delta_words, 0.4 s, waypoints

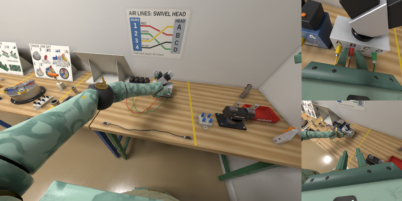R 381 100 252, -40 64 65, 85 0 53, 26. L 60 486 575, 14 68 72, 98 0 -19, 26. Base. Camera 1435, 0 71 70, 100 0 0

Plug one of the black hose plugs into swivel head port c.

R right 0 L left 3 up 24 near 15 tipaway 0 B500500500
